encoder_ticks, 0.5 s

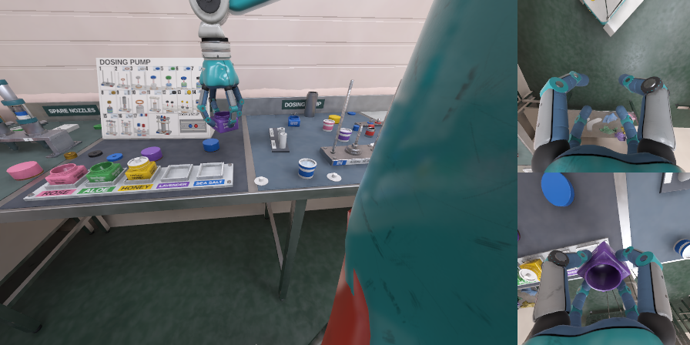R joints 77 77 -84 103 -86 74 58, 450 -374 142, 1 0 -100, -96 28 -1, 48, tips 0 -31 122, 31 0 123, 0 31 123, -31 0 123. L joints 73 64 -76 132 -97 82 -97, 333 217 137, 1 0 -100, -100 1 -1, 59, tips 0 36 123, 36 0 123, 0 -36 123, -36 0 123. Torso joints 488. Base. Head -54 34. Camera 127 -73 277, 48 -67 -57, -81 -58 0
2919,2924,1091,3221,1071,2886,2704,48,0,-31,122,31,0,123,0,31,123,-31,0,123,2878,2777,1183,3548,944,2976,942,59,0,36,123,36,0,123,0,-36,123,-36,0,123,488,0,0,2048,1429,2440

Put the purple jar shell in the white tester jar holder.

2928,2685,1102,3033,1039,2903,2228,33,0,-20,119,14,0,118,0,14,117,-14,0,117,2878,2778,1183,3549,944,2976,943,60,0,37,123,36,0,123,0,-37,123,-36,0,123,488,0,0,2048,1429,2440
